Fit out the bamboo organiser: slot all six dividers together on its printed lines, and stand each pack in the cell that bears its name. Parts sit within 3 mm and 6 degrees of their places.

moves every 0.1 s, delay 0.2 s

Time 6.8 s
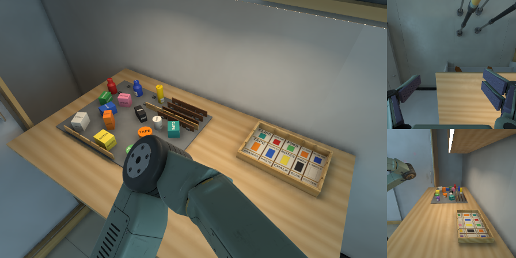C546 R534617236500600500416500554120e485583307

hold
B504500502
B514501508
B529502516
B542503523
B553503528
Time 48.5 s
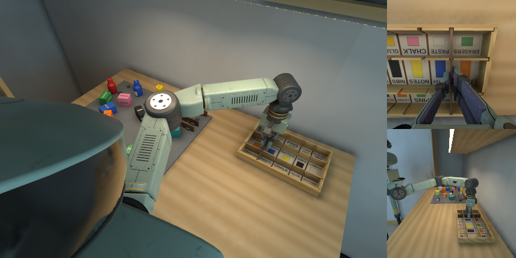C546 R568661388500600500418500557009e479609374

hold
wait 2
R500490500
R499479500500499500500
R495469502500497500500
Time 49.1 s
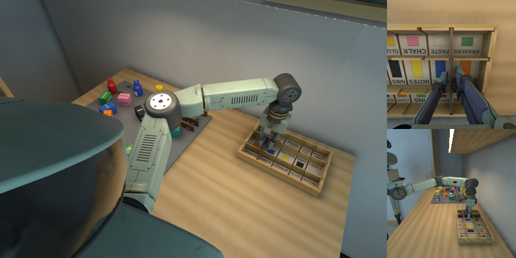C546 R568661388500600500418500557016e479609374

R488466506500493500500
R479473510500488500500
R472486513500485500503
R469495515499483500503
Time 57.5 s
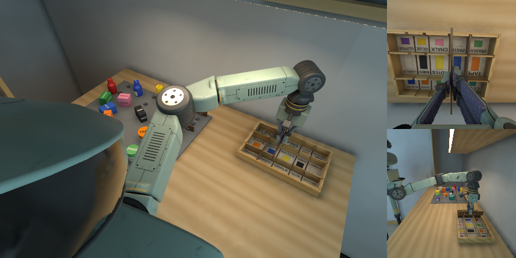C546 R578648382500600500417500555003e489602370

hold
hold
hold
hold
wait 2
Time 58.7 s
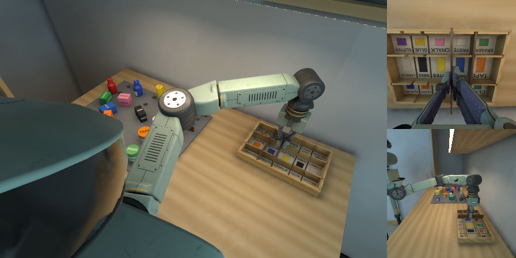C546 R578653381500600500417500556003e489605371

R500511500
R500510500
R500508500
R500505500
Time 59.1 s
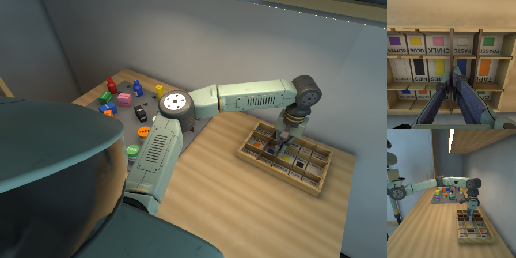C546 R578659381500600500417500556003e489608372

hold
hold
hold
R500501500500500500510
hold
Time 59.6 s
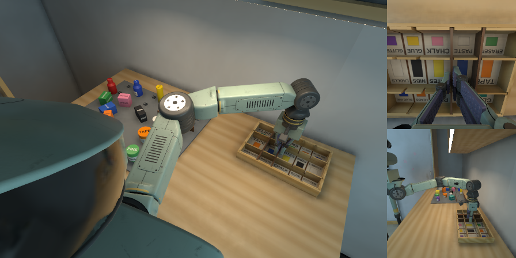C546 R578661381500600500417500556003e489609372

hold
hold
hold
hold
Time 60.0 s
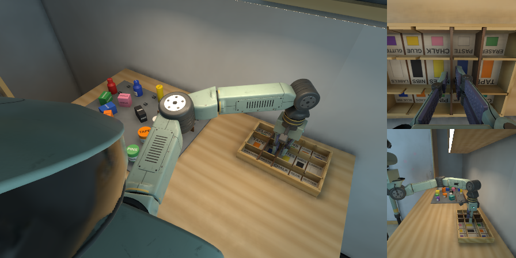C546 R578661381500600500417500556016e489609372

R500490500
R499479501
R494469504500497500500
R488467508500494500500
R479473515500489500500
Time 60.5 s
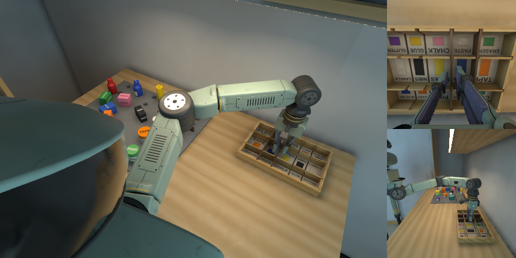C546 R578657381500600500417500556016e489607371

R472485520500484500503
R468496523500482501503
R467499524500482500500
R466500524500482500500
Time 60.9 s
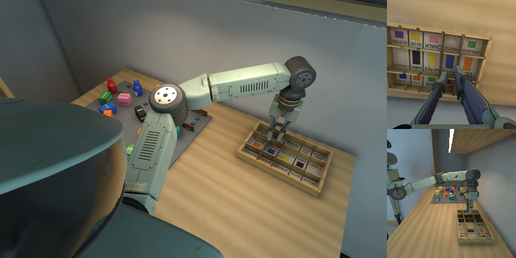C546 R570646387501600500410500543017e482601372

R467501524500482500500
R468501523500482501500
R466501524500482501500
R467501524500482500500
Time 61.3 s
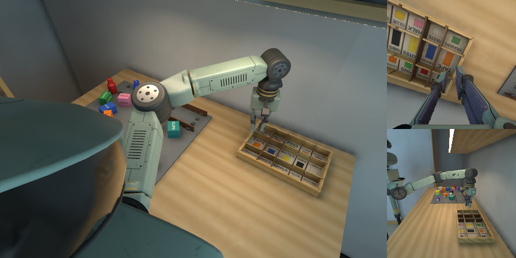C546 R557646398501600500402501518019e471601373

R467501524500482500500
R466501524500482500500
R467501523500482500500
R468501523500482500500
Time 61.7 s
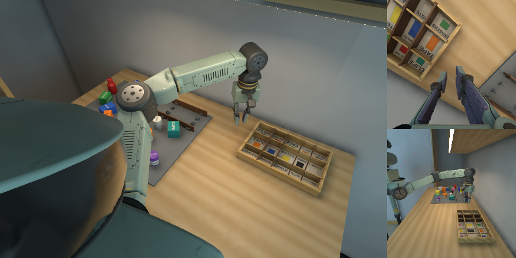C546 R543646409500600500400500490019e461601373

R467501524500482501500
R467501523500482501500
R467501523500482500500
R467501524500482500500
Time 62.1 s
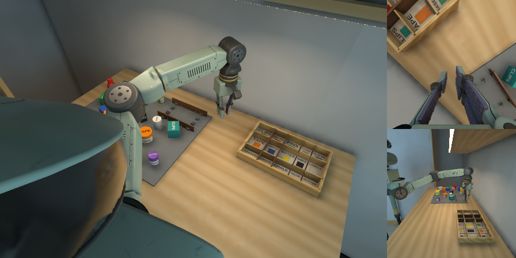C546 R529647419500600500407500464019e453601372

R468501523501482500500
R467501524501482500500
R467501523500483500500
R469501522500483501500
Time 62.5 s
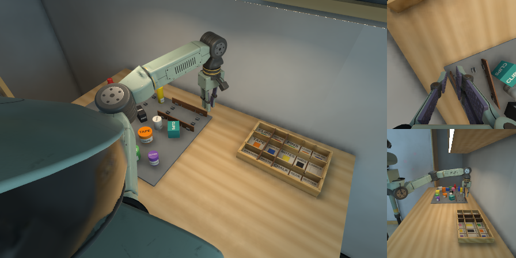C546 R515647430500600500420500440019e448601371

R470501522500483501500
R475502518500486500500
R480505514501489500500
R489508508501494500500
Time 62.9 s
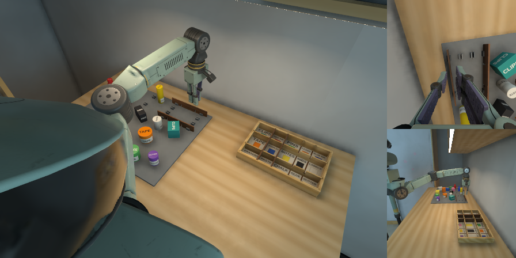C546 R502647440500600500437500422019e446602371

R495509504
R498506502500499501500
hold
hold
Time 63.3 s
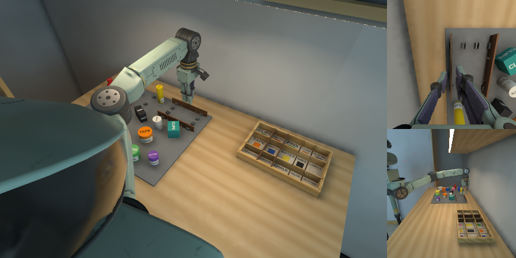C546 R496650444501600500446500416019e445603371

hold
hold
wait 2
R500507500
R501514500
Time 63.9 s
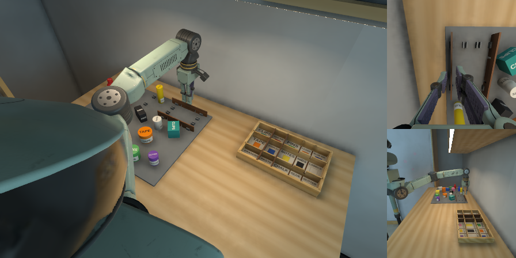C546 R496651444500600500447500416019e445603371

R501519500500500499500
R500520499
R499515500
R500510500
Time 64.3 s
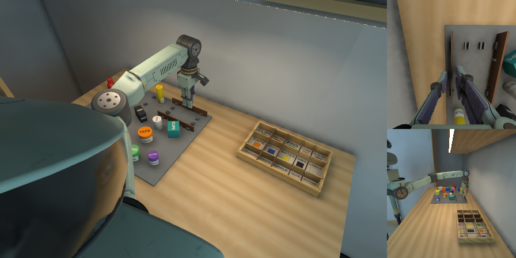C546 R496657444500600500446500416019e444606371

hold
R500501500
hold
R500500500500500500481
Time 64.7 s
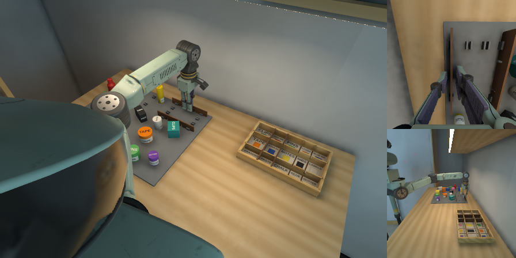C546 R496661444500600500446500416019e443608371

hold
hold
hold
hold
hold
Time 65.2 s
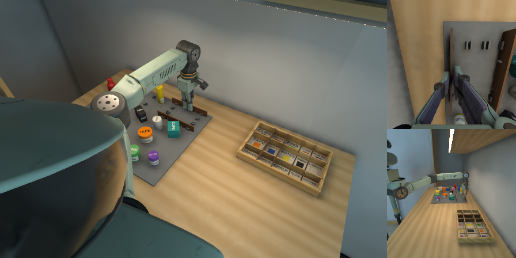C546 R496661444500600500446500416005e443608371

hold
hold
hold
hold
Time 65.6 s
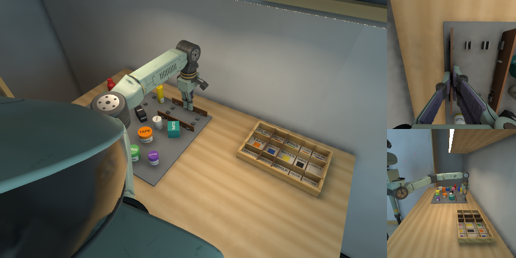C546 R496661444500600500446500416003e443608371

R500490500
R501478500
R503465498500499500500
R507459495500497500500
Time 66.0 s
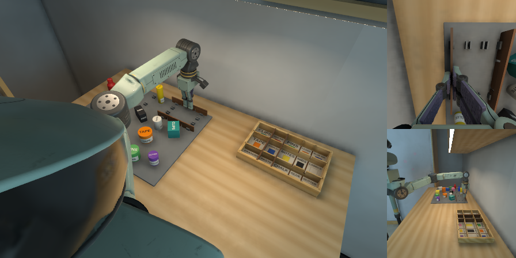C546 R496658444501600500446500416003e443608371

R516465488500493501500
R527477481500489501500
R537490475500485500500
R542498471499483500500
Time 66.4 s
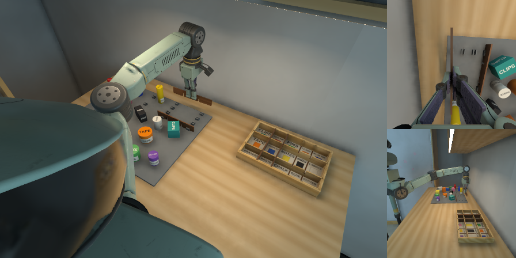C546 R501643440500600501453500412003e446600370

R543502470499482500500
R543503470500482499500
R543502470500482499500
R543502470499482499500
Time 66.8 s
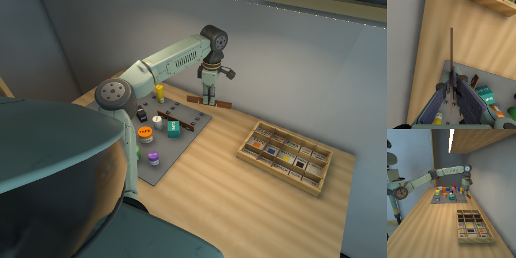C546 R518642427500600500477500403003e450597370

R545503469499482500500
R543503470500482500500
R543502470500482500500
R544502470500481499500
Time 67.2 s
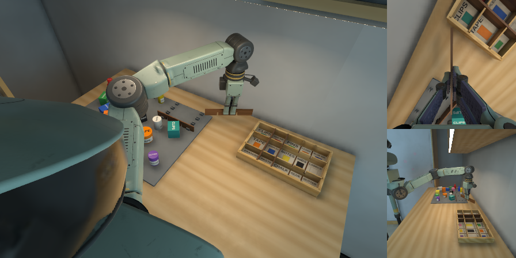C546 R537643414500600500503500400003e457595371

R544502470500482499500
R543502470500482500500
R543502470500482500500
R545503469500481499500
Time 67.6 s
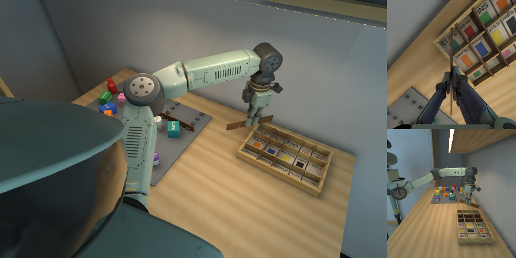C546 R555644400500600500530500404003e469593370

R543502470500482499500
R544502470500482500500
R543502470500482500500
R542503470500482499500
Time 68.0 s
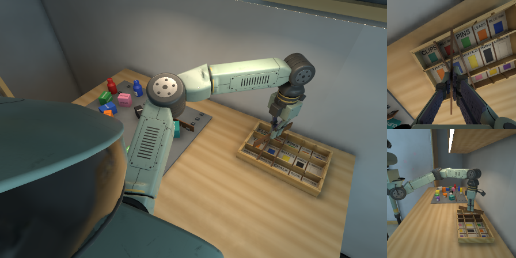C546 R573645387500600500555500416003e483592368

R541502471500483499500
R538502474500484500500
R531504479500487500500
R524506484500490499500
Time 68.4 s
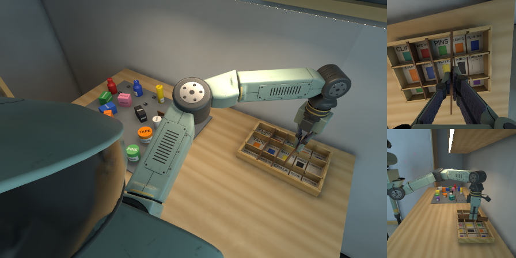C546 R591646374500600500574500433003e500592363

R514508490501494499500
R506509496
R502506499
R500503500499500500500
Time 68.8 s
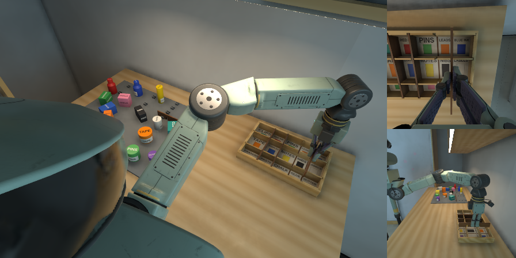C546 R599649367500600501582500443003e509593359

hold
R500500500
hold
hold
hold
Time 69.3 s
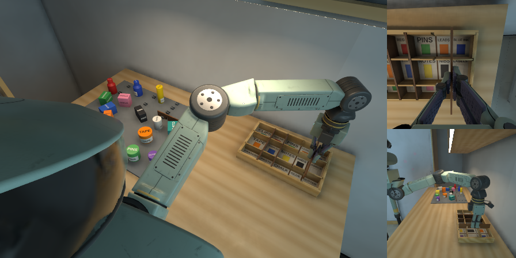C546 R600650367500600500582500443003e510594359

R500505500
R500510499
R500513500
R500512500
R500512500
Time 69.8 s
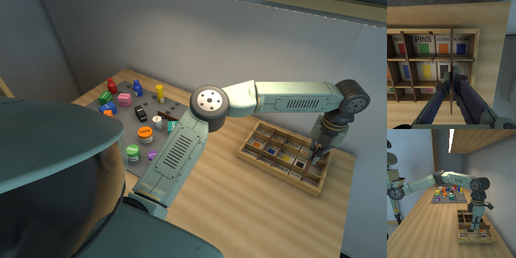C546 R600653367500600500582500443003e510595360

R500512500
R500511500
R500510500
R500507500
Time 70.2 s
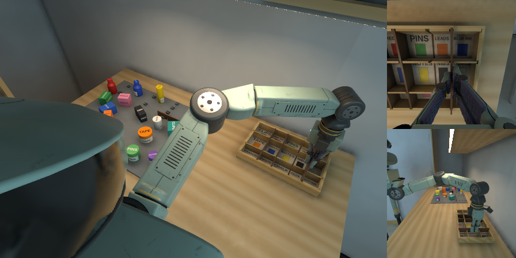C546 R600658367500600500582500443003e510597360

R500505500
hold
R500501500500500500500
hold
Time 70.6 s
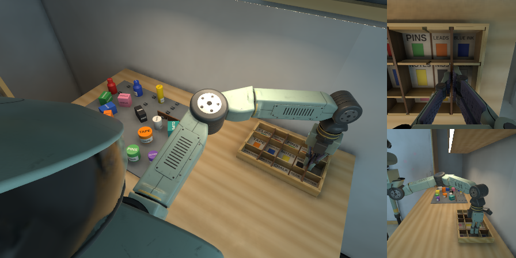C546 R600661367500600500582500443003e509599361

hold
R500501500500500500510
hold
hold
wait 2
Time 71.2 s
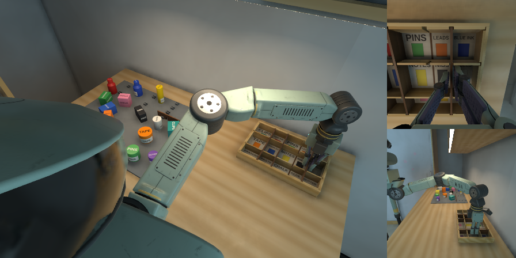C546 R600661367500600500582500443013e509599361

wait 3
R500489500
R499478501500499500500
R494467503500497500500
R487464506500495500503
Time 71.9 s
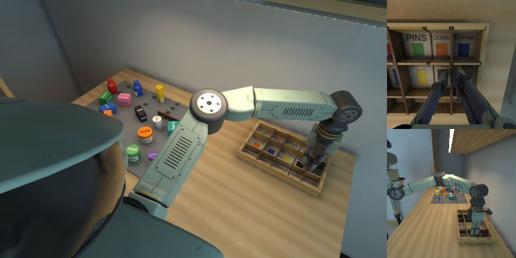C546 R600660367500600500582500443016e509598361

R474470511500490500503
R462483516500486500500
R454494520499483501500e457501516
R452499521499482501500e455506516
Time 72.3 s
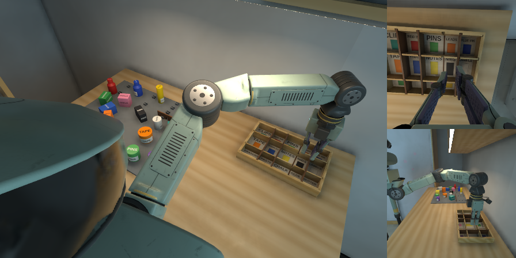C546 R594646370501600501587500450019e504591361

R452501521499482500500e454501511
R450500521500481500500e453499508
R451501520500482501500e456507508
R451502522499481501500e456507505
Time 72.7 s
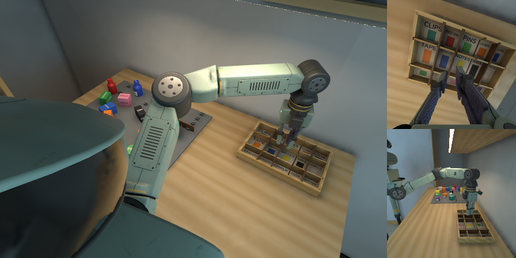C546 R574644379501600500597499474019e484590367

R451502522499481500500e457503501
R451500521500482501500e458499497
R451500520500482501500
R451501521500481501500
